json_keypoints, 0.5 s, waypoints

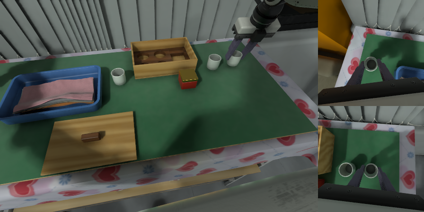R 616 -444 61, 27 -4 -96, -15 -99 0, 49. L 681 518 76, 42 13 -90, 29 -96 0, 49. Base. Head -12 53. Camera 142 -16 457, 58 -13 -80, -22 -98 0
{"right": {"points": [584.4, -438.8, 176.5, 621.2, -409.3, 60.9, 611.2, -477.7, 60.9]}, "left": {"points": [630.3, 502.8, 184.3, 690.7, 485.0, 76.5, 670.6, 550.9, 76.4]}, "base": [0.0, 0.0, 0.000], "head": [-0.217, 0.930]}

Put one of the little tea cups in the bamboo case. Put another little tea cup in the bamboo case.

{"right": {"points": [584.1, -439.2, 206.6, 620.6, -411.6, 91.0, 611.1, -476.3, 91.0]}, "left": {"points": [628.7, 458.3, 245.8, 687.1, 440.9, 137.4, 669.8, 503.5, 137.5]}}
